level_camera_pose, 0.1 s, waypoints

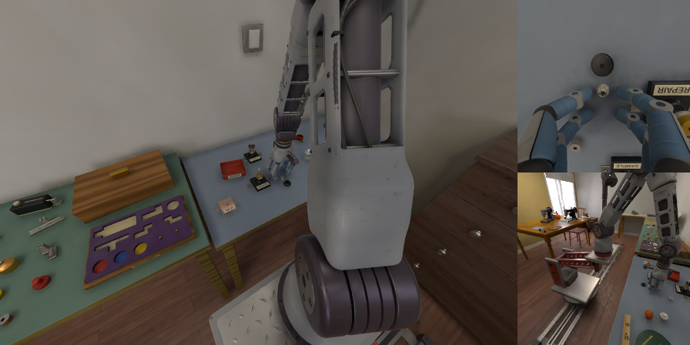R 90 532 528, 0 100 0, -86 0 -51, 30, tips 18 -23 147, 18 23 147, -18 23 146, -18 -23 147. Base. Head -31 45. Camera 549, 0 71 71, 100 0 0
R522633382500600500414500449030t500500500i500500500m500500500r500500500 B500500500 E500500

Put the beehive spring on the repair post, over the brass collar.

R522633382500600500414500449016t500508500i500491500m500492500r500509500 E500499
